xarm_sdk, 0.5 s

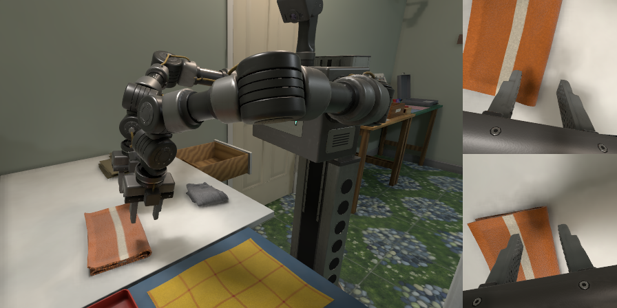R 617 -118 865, 15 -13 -98, -99 -3 -14, 45. L 610 73 869, 14 -30 -94, -99 -4 -14, 45. Base. Camera 686 685 1235, -45 -83 -33, -88 47 0
right.set_servo_cartesian([617.1, -117.8, 865.3, -171.7, -8.0, -89.2])
right.set_gripper_position(346)
left.set_servo_cartesian([610.2, 72.8, 868.8, -171.7, -17.8, -90.5])
left.set_gripper_position(344)
base.move(0.0, 0.0, 0.0)

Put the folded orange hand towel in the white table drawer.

right.set_servo_cartesian([630.8, -109.2, 813.2, -172.1, -7.9, -89.7])
left.set_servo_cartesian([627.1, 70.4, 815.5, -171.7, -17.8, -91.0])
